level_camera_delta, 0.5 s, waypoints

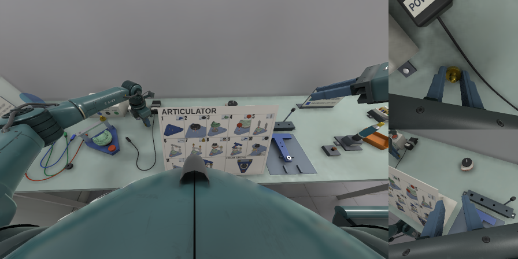R 353 223 303, -46 71 53, 76 0 65, 30. L -255 525 454, 0 100 0, 70 0 -71, 24. Base. Head 0 52. Camera 541, 0 79 62, 100 0 0

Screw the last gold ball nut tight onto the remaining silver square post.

L485474491500487500498
